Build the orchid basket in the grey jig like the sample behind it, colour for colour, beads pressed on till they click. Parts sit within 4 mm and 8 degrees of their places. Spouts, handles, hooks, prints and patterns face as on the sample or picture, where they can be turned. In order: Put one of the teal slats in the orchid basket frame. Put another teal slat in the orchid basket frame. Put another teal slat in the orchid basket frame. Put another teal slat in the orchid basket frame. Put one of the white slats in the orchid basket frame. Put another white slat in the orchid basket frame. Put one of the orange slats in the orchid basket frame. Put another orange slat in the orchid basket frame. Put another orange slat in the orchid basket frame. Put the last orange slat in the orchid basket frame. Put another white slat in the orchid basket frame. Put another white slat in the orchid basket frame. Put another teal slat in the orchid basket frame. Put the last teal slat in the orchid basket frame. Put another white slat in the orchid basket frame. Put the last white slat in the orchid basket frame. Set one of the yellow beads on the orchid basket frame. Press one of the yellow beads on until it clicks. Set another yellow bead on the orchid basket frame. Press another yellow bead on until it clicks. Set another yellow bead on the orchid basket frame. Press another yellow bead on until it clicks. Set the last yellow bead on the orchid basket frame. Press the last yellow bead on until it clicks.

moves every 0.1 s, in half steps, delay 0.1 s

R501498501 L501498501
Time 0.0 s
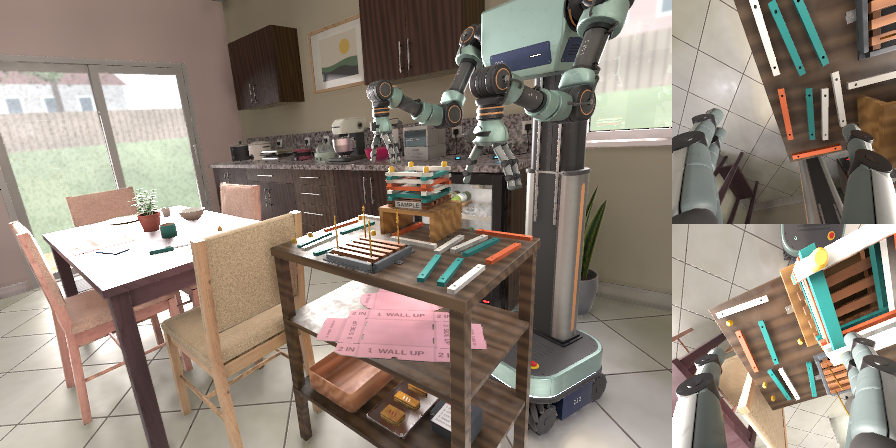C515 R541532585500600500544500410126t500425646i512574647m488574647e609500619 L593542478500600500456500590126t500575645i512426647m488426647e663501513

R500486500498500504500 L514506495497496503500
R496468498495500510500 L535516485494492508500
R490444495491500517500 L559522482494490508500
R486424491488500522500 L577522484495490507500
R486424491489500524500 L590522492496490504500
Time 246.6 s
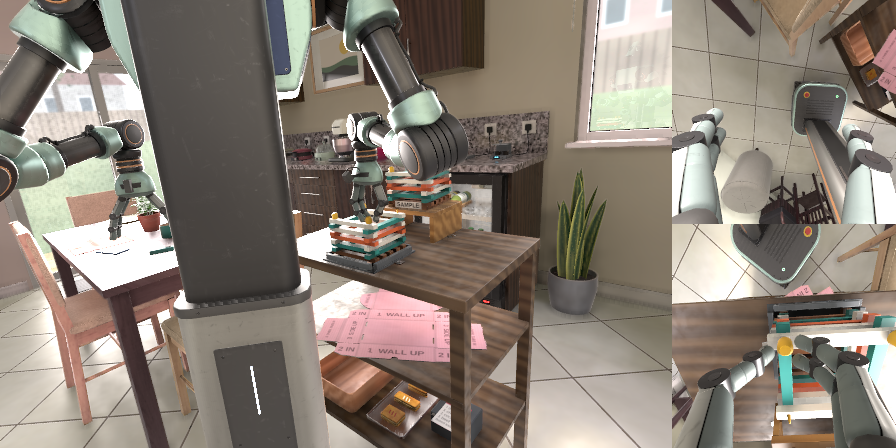C515 R518560488500600500429500571021t500480646i512520647m488517646e542513413 L374552472500600500599500510126t500575645i512426647m488426647e351504397

R503482497511500509500m500502500
R512484492512500513500
R519490491512500513500
R522492488512500513500
R517498490512500513500
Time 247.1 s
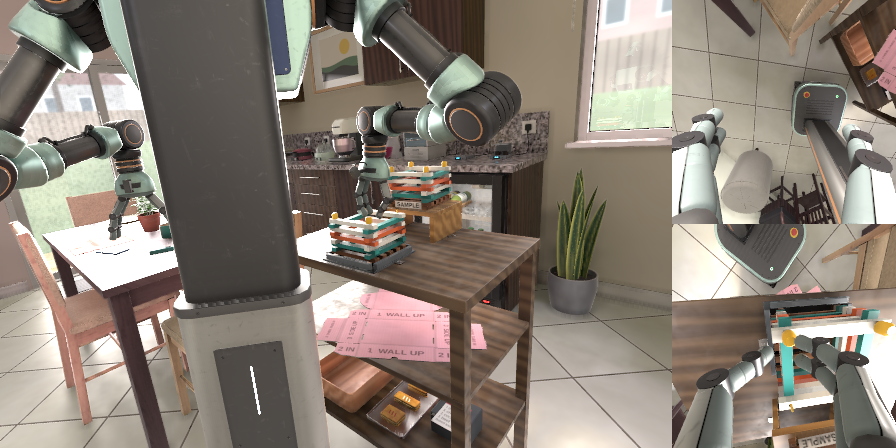C515 R521557487491599510430487570023t500480646i512520647m488519646e563499413 L374552472500600500599500510126t500575645i512426647m488426647e351504397

R510504491511500512500
R503512494
R499516499
R500522497
R503528494
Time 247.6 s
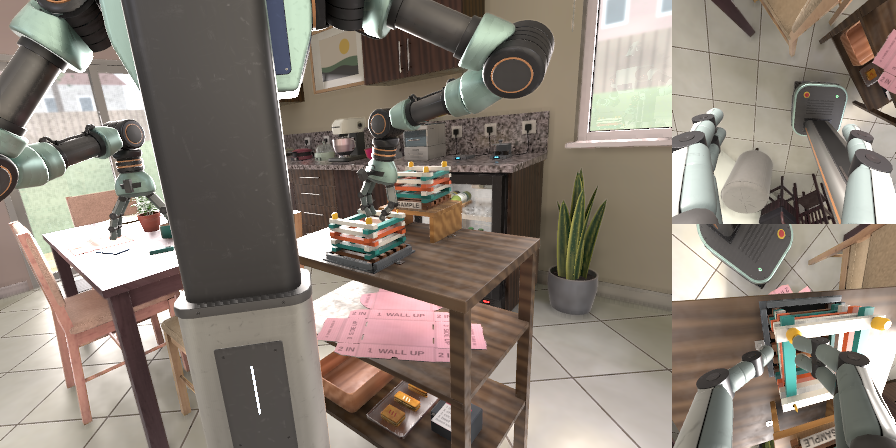C515 R522558486484597517431477569021t500480646i512517645m488520646e580481417 L374552472500600500599500510126t500575645i512426647m488426647e351504397

R507534493i500504503
R510538493i500506505
R512536492i500504506
Ri500505508
Ri500506510
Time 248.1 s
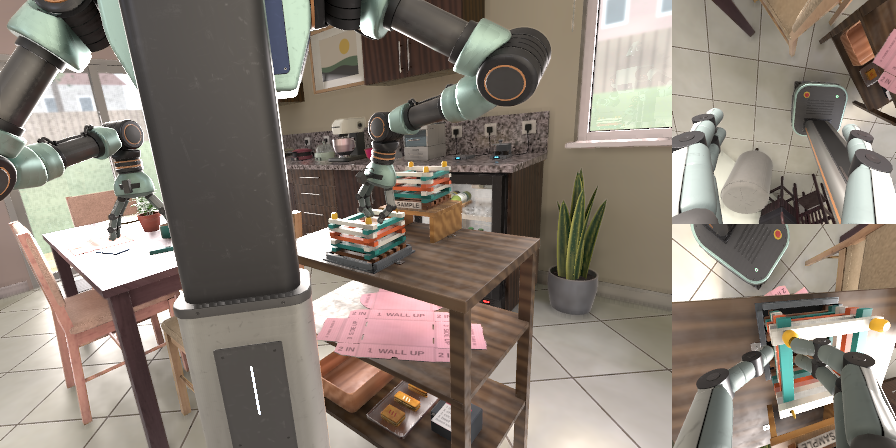C515 R521560487482597518432475568020t500480646i512515638m488520646e577484414 L374552472500600500599500510126t500575645i512426647m488426647e351504397

R513532491495500494500i500507511
Ri500507512
Ri500509513
R515524492i500509513
R508494500497500494500i500509512
R501468516500502494500i500511511
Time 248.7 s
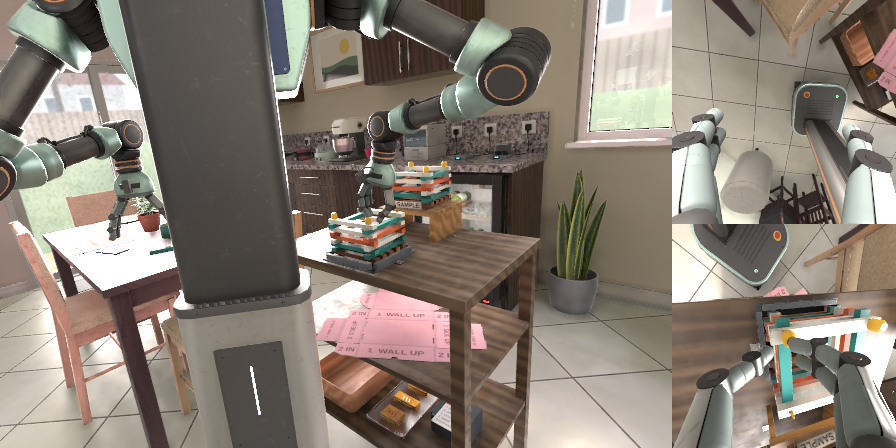C515 R521559487482597518432475568020t500480646i512513641m488520646e578483415 L374552472500600500599500510126t500575645i512426647m488426647e351504397

R494466538500504492500i500512507
R488472549499506487500i500501499
R486480550498506486500i500496496
R487486555495506486500i500496495
R487492566495506486500i500498497
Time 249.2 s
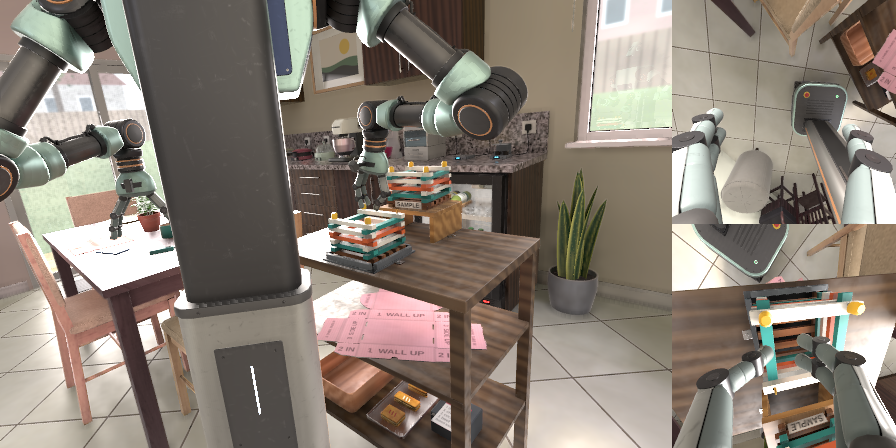C515 R519553496490598517433481571024t500480646i512521650m488520646e565500417 L374552472500600500599500510126t500575645i512426647m488426647e351504397

R485496573495508486500
R483498583495510483500
R481500595494510481500
R481500604494510484500
R485502605495512486500
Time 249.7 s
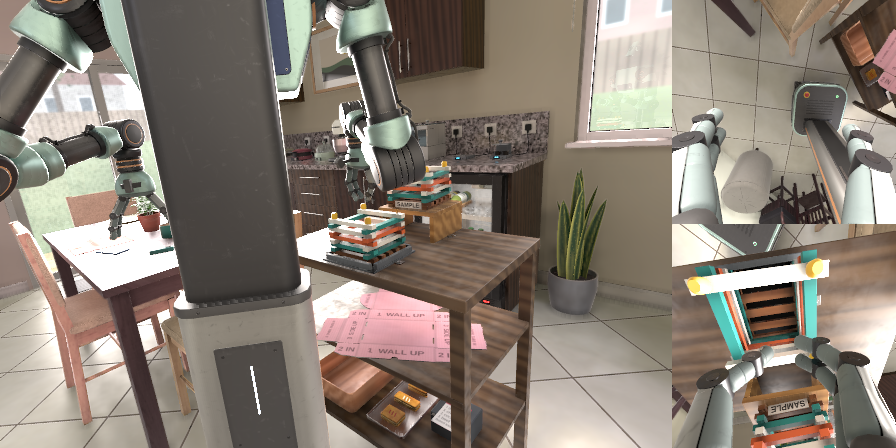C515 R515552518505599512437494577023t500480646i512519647m488520646e526522438 L374552472500600500599500510126t500575645i512426647m488426647e351504397

R493504606495512488500
R502506606496510493500
R518512603497510497500
R535520598496512501500
R543540580496510504500
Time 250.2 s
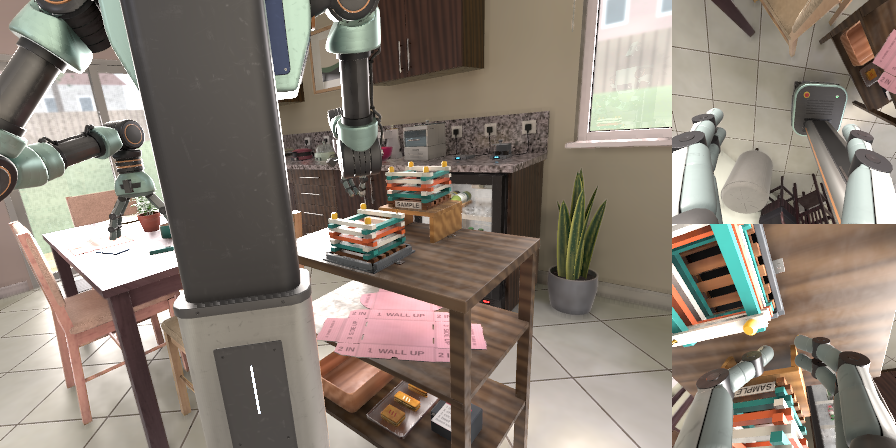C515 R514553547515599505444504583023t500480646i512519647m488520646e513517468 L374552472500600500599500510126t500575645i512426647m488426647e351504397

R542566564497508508500
R532588538498506513500
R523600520501504516500
R514592506501502516500
R507570502501500513500
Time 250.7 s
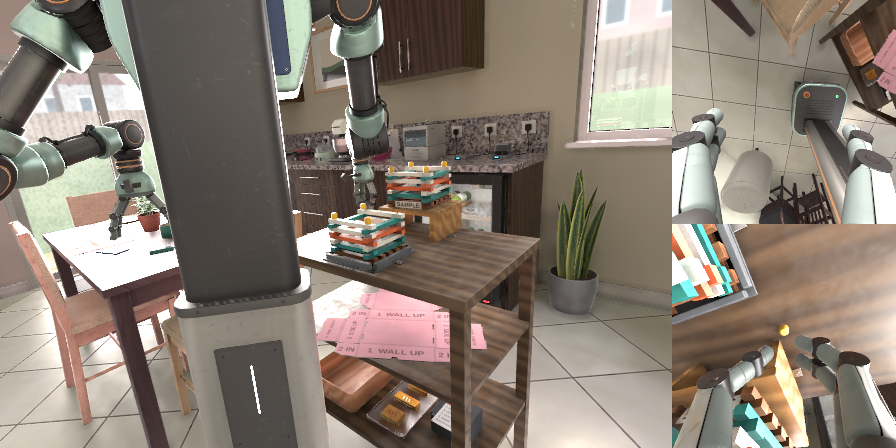C515 R523573563506600499450504587023t500480646i512519647m488520646e520508483 L374552472500600500599500510126t500575645i512426647m488426647e351503397

R503542497502500509500
hold
R502502496
hold
hold
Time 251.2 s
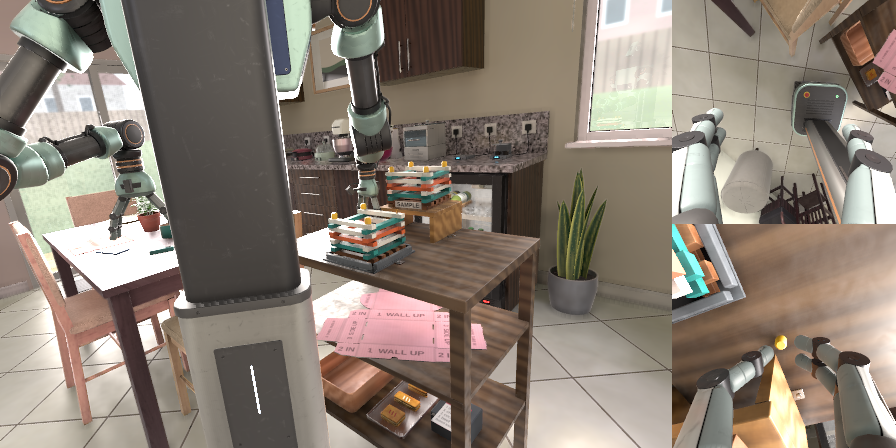C515 R524583563500600500450500587023t500480646i512519647m488520646e522507485 L374552472500600500599500510126t500575645i512426647m488426647e351503397

R500508500
R499524499500498500500
R500532494
R508532490
R509526492
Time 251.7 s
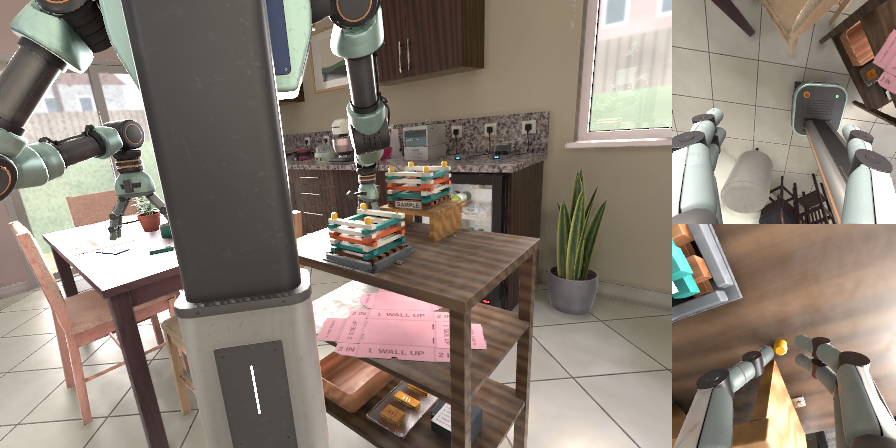C515 R524587563500600500449500586023t500480646i512519647m488520646e521506487 L374552472500600500599500510126t500575645i512426647m488426647e351504397

R504522496t500502500i500498500m500499500
R500514497
R500506497t500501500i500499500
Rt500502500i500499500m500499500
Rt500505498i500497499m500497499
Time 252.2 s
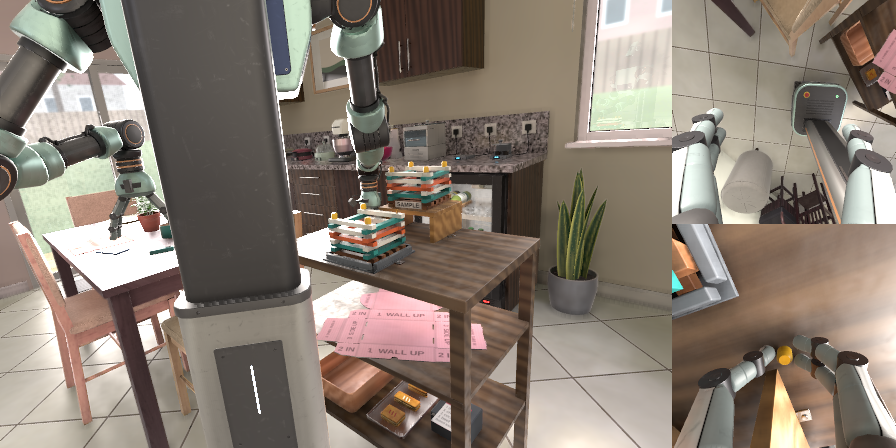C515 R525593562500600500449500586020t500481646i512518647m488519646e521505488 L374552472500600500599500510126t500575645i512426647m488426647e351504397

Rt500503500i500496500m500495500
Rt500504500i500495500
Rm500496501
Rt500501500i500500499m500500499
Rt500503498i500499499m500497498
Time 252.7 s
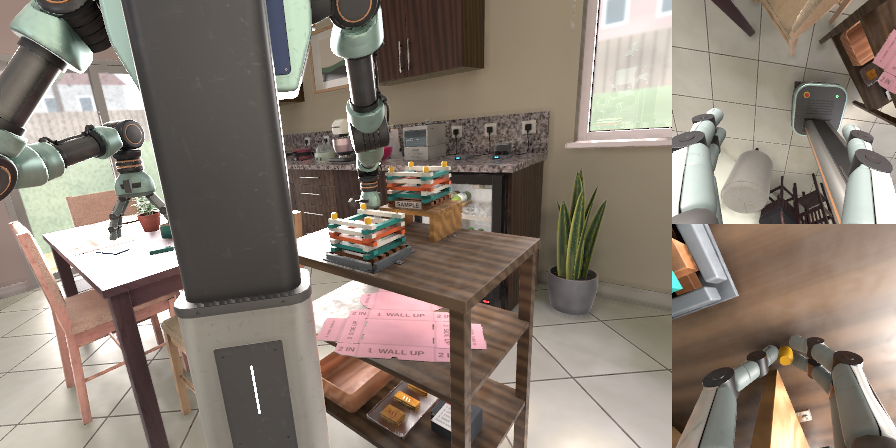C515 R525593562500600500449500586012t500486645i512513646m488515647e521505488 L374552472500600500599500510126t500575645i512426647m488426647e351504397

hold
Rt500503499i500498500m500496499
hold
hold
R499476499
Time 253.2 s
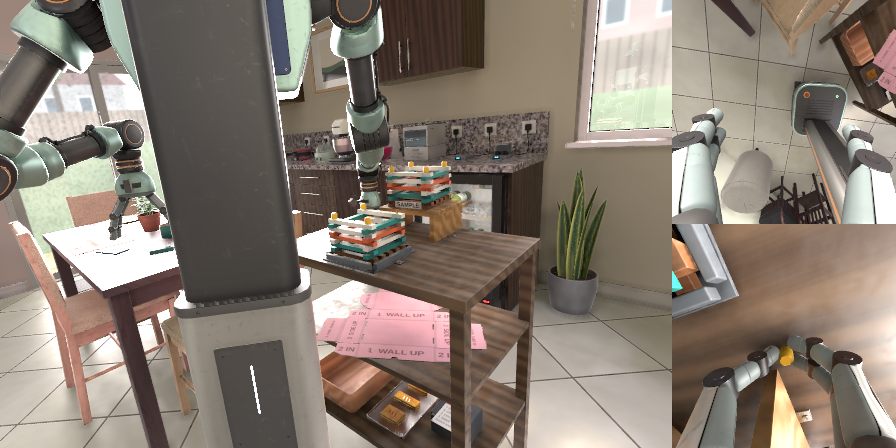C515 R525593562500600500449500586010t500486645i512512646m488515646e521505488 L374552472500600500599500510126t500575645i512426647m488426647e351504397

R500452497500500497500
R500426497499500493500
R500408494498500489500
R499398493498500486500
R499402487496502487500
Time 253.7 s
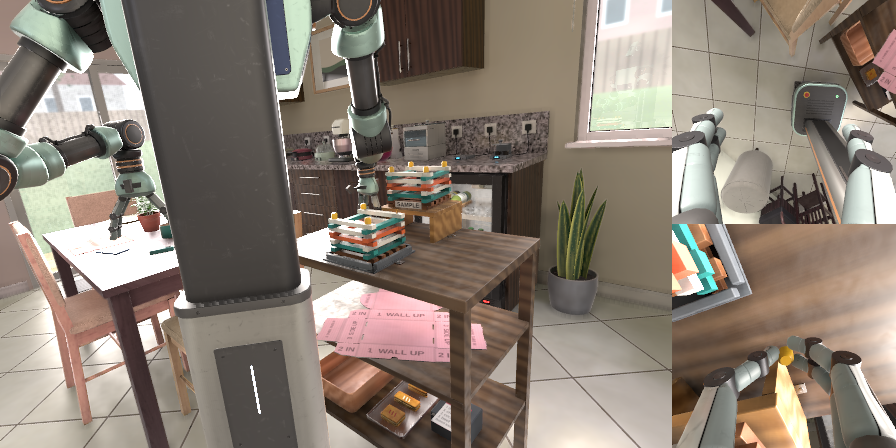C515 R525578562505600500449503586010t500486645i512511646m488515646e522509483 L374552472500600500599500510126t500575645i512426647m488426647e351504397

R503424473498508491500
R508450455500518494500
R514472436502532496500
R521484419503542497500
R524490413504546499500
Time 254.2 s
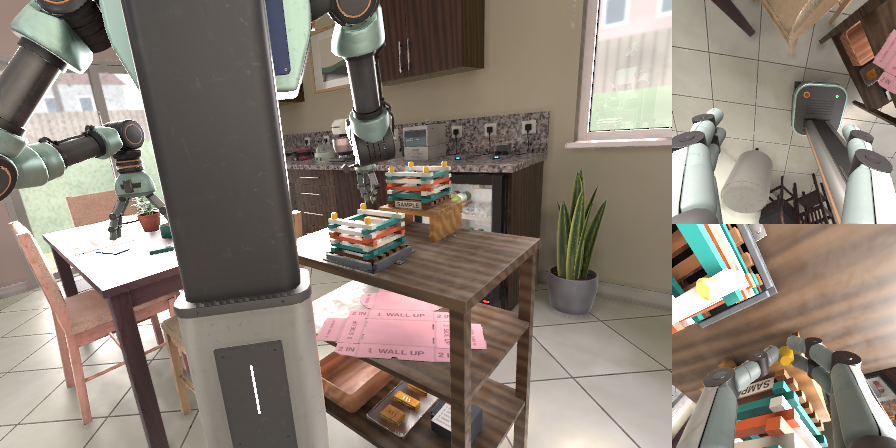C515 R526560552513599498462507592010t500487645i512511646m488515646e523513475 L374552472500600500599500510126t500575645i512426647m488426647e351504397

R525492412507548502500
R525492415507548505500
R527492416505548506500
R528492418505548509500
R525492423504544510500
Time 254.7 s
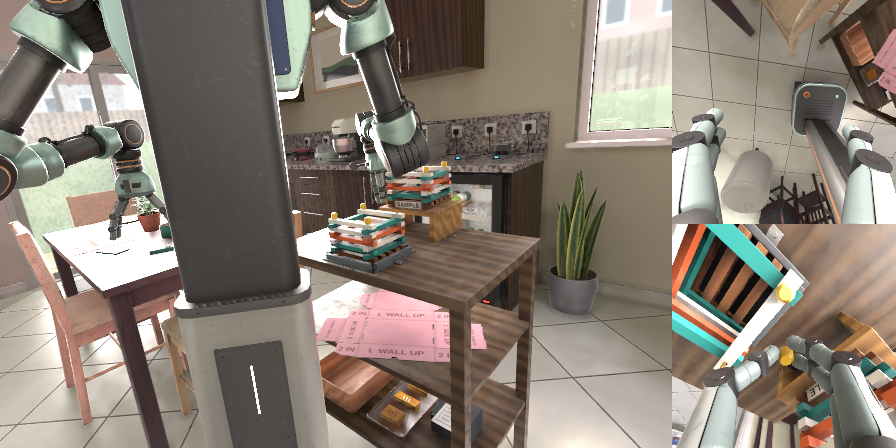C515 R533558529510599499506500600010t500487645i512511646m488515646e539517453 L374552472500600500599500510126t500575645i512426647m488426647e351504397

R520492433504538510500
R515494446502528509500
R513496455500518508500
R510498464500508506500
R505500479500502503500
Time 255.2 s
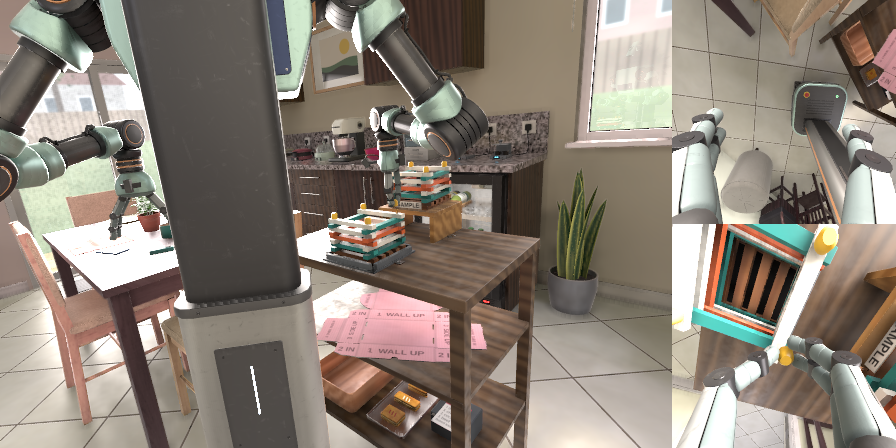C515 R538557513502600500535499594010t500487645i512511646m488515646e562506438 L374552472500600500599500510126t500575645i512426647m488426647e351504397

hold
hold
hold
hold
hold
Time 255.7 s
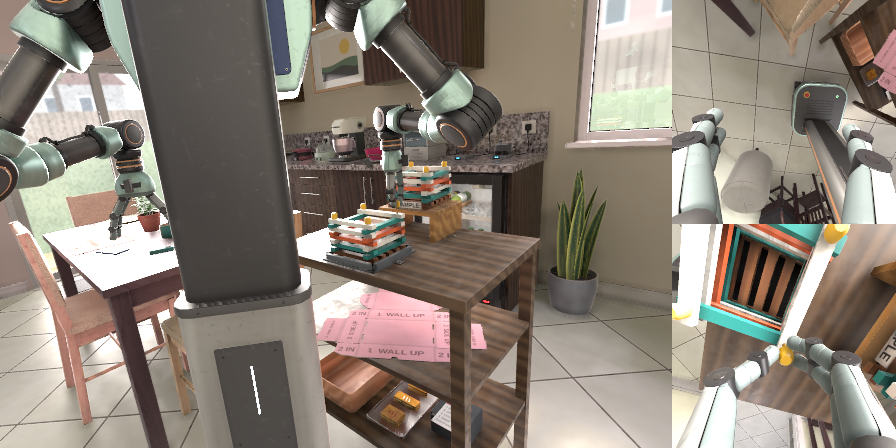C515 R538557510501600500536500593010t500487645i512511646m488515646e566503436 L374552472500600500599500510126t500575645i512426647m488426647e351504397

R500502497
R497506497501502501500
R497508497
R500508497500500500500
R501510499
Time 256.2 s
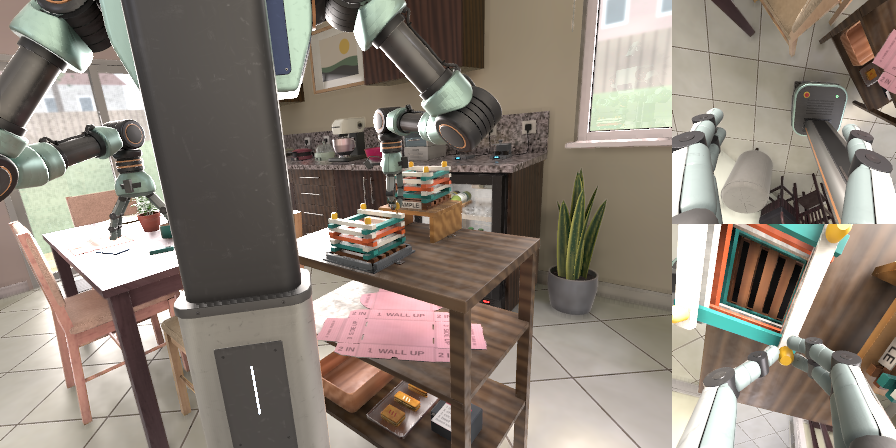C515 R538558510500600500537500593010t500487645i512511646m488515646e565503435 L374552472500600500599500510126t500575645i512426647m488426647e351504397

R500508500
R499504499
hold
hold
hold
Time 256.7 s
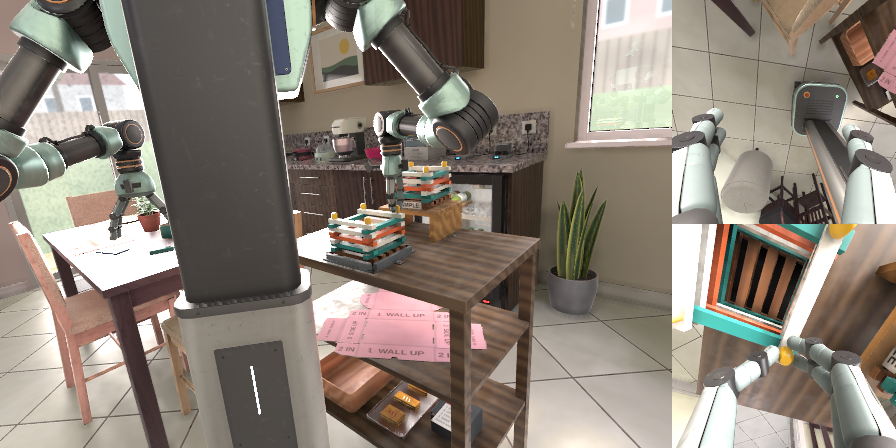C515 R538560510500600500537500593010t500487645i512511646m488515646e564505435 L374552472500600500599500510126t500575645i512426647m488426647e351504397

R501500499t500501500m500498500
R501502499t500499500m500499500
Rt500498500i500502500m500501500
R500500497t500497500i500503500m500503500
R500500497t500496500i500505500m500504500
Rt500496500i500505500
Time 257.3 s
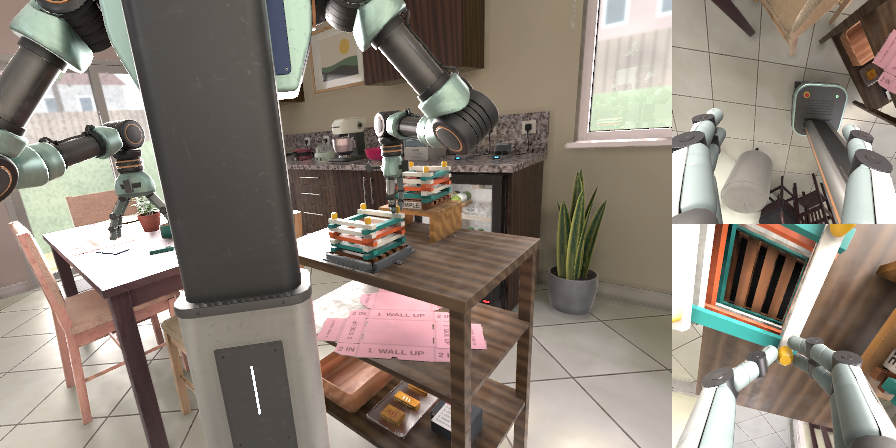C515 R538561510500600500537500593013t500484645i512513646m488516647e564505435 L374552472500600500599500510126t500575645i512426647m488426647e351504397

Ri500505501
R500496500t500498500
R500486497506500497500
R497478494514500495500
R492480485520500492500i500501500
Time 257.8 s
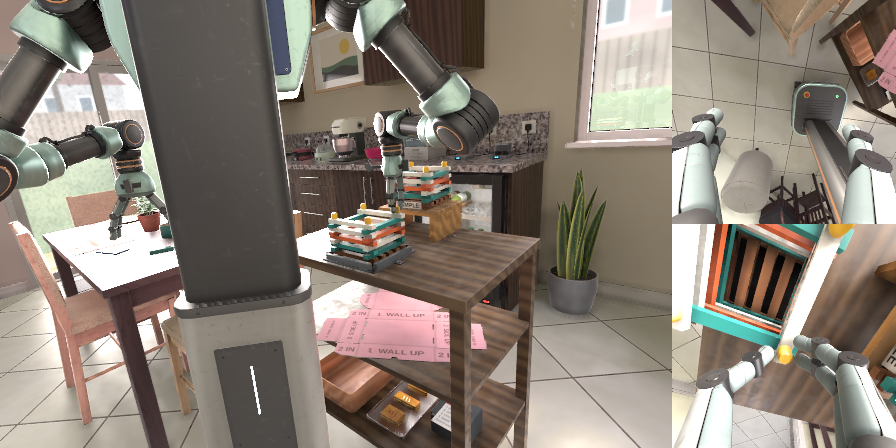C515 R538560510501600502537498593022t500480645i512518646m488519647e565504434 L374552472500600500599500510126t500575645i512426647m488426647e351504397

R485486478522500491500
R484494477520500492500
R487502482516500494500
R492512491
R497518497
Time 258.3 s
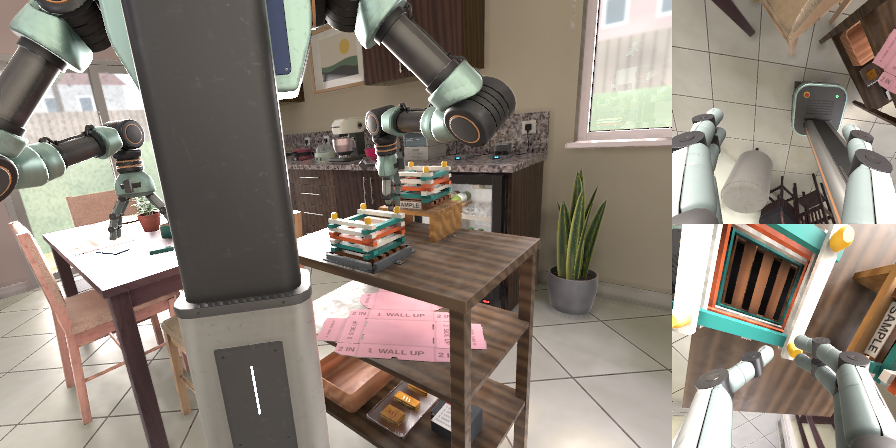C515 R535557506508598519536479591022t500480645i512519646m488520647e566501424 L374552472500600500599500510126t500575645i512426647m488426647e351504397

R501522499
R501528499
R501534499
R501538499m500500503
R501538499m500499505
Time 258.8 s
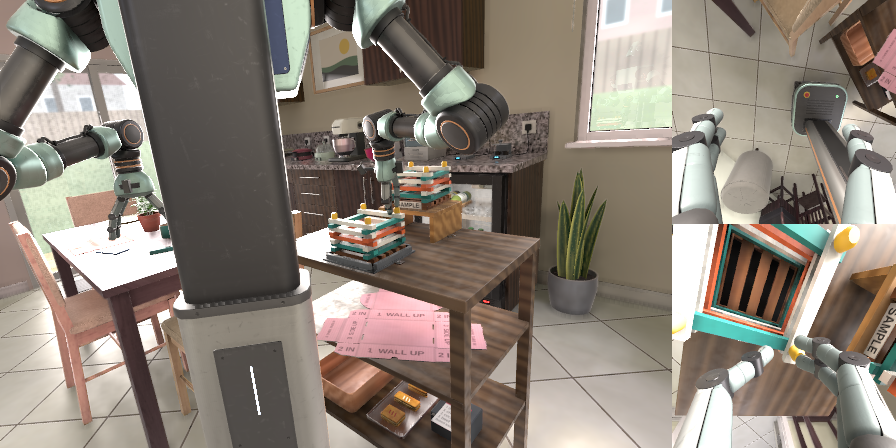C515 R535559506510597523535475590023t500480645i512519646m488520643e562504421 L374552471500600500599500510126t500575645i512426647m488426647e351504397

hold
R503536497493500507500m500498506
Rm500498507
hold
R501530499t500493500i500506500m500506508
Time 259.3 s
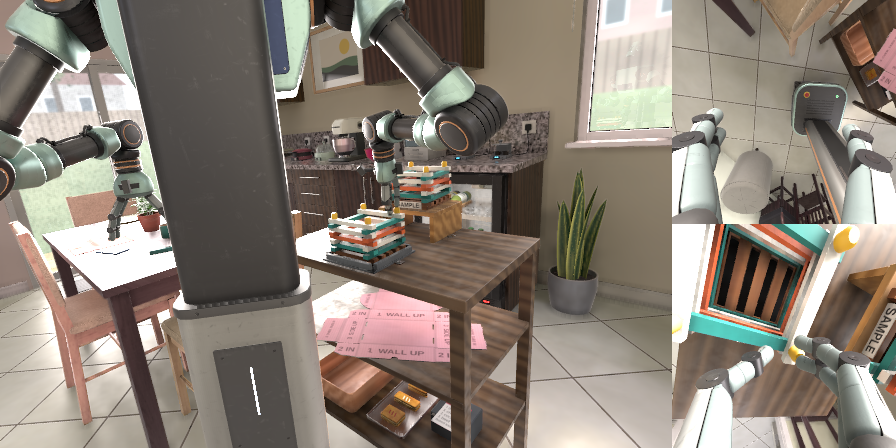C515 R535559506511596525535473590023t500480645i512519646m488520642e561504420 L374552471500600500599500510126t500575645i512426647m488426647e351504397

R501498499496500504500t500485500i500515500m500517508
R500464500499500501500t500482500i500518500m500524507
R497442506494500505500m500521502
R487430504488500511500i500507500m500506497
R473424500484498515500t500498500m500498496
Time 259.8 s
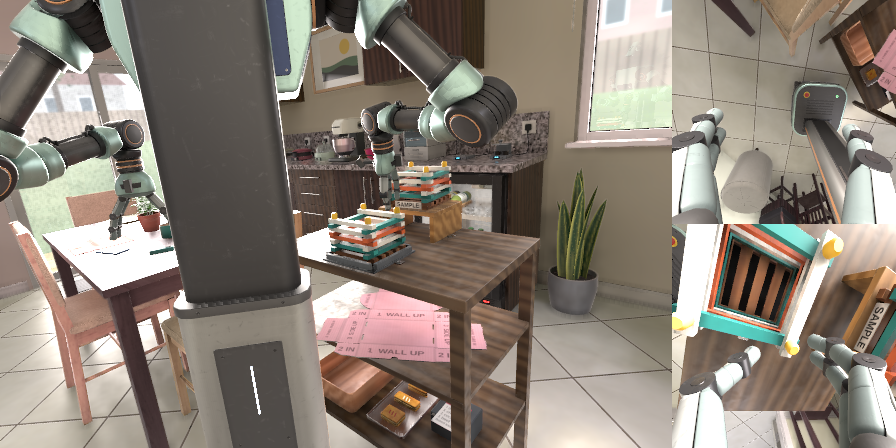C515 R535552506510597523535475590058t500463645i512535647m488540651e568499424 L374552472500600500599500510126t500575645i512426647m488426647e351504397

R460416498481498517500
R456410499478498520500
R459416502479498519500
R466432501484500515500
R473446497487500512500
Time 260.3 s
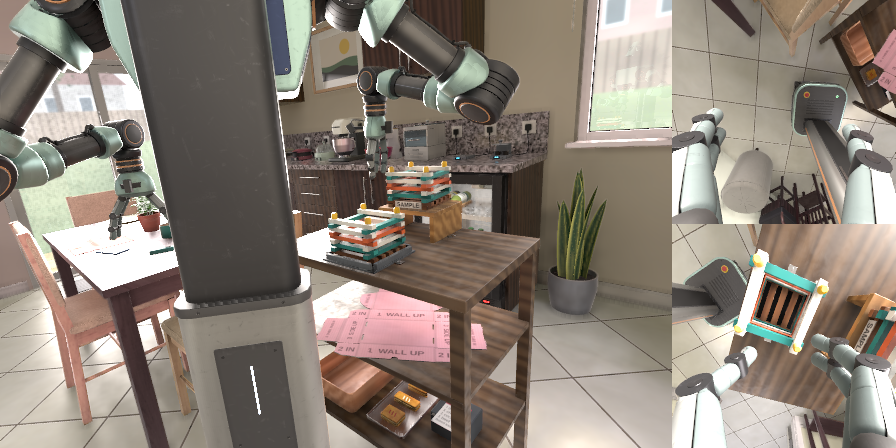C515 R525530506494600506536496593060t500461645i512538647m488538647e576492442 L374552472500600500599500510126t500575645i512426647m488426647e351504397

R486470496
hold
hold
hold
hold
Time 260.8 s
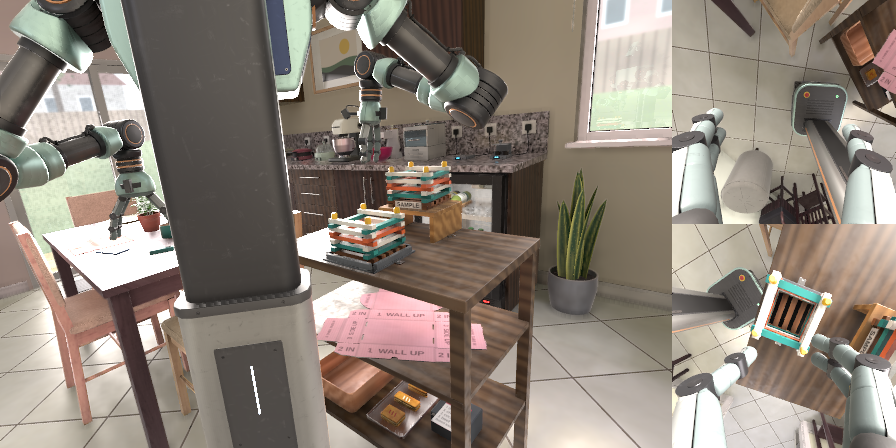C515 R521523506489599500536504593060t500461645i512538647m488538647e574494448 L374552472500600500599500510126t500575645i512426647m488426647e351504397

hold
R499500499
R497500497
hold
hold
hold
